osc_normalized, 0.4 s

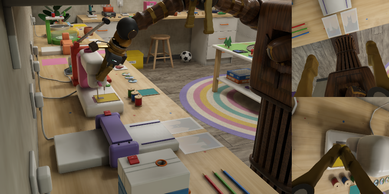R 713 -253 164, 40 -35 -85, -15 -94 31, 0. L 457 -27 362, 0 0 -100, 0 -100 0, 100. Camera 906 747 497, -32 -87 -38, -94 34 1

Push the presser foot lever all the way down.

[-0.448, 0.107, 0.265, -0.002, -0.004, 0.004, 0.12, 0.000, 0.000, 0.000, 0.000, 0.000, 0.000, -1.00]
